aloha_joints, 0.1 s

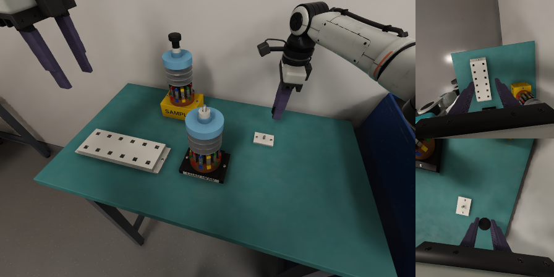R joints 89 12 -88 38 88 -91 -57, 635 -175 59, 0 0 -100, 99 -12 0, 32. L joints 114 47 -97 74 103 -104 -74, 524 340 228, 0 0 -100, 98 -19 0, 60. Torso joints 346. Base. Head 5 49. Camera 148 6 462, 66 5 -75, 8 -100 0
[1.986, 0.824, -1.701, 1.291, 1.794, -1.818, -1.291, 0.47, 1.552, 0.211, -1.529, 0.662, 1.528, -1.584, -1.002, 0.25, 0.346, 0.000, 0.000, 0.000, 0.081, 0.849]

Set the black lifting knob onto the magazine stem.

[1.986, 0.827, -1.698, 1.293, 1.793, -1.819, -1.290, 0.47, 1.579, 0.244, -1.531, 0.792, 1.545, -1.609, -1.101, 0.20, 0.346, 0.000, 0.000, 0.000, 0.081, 0.849]
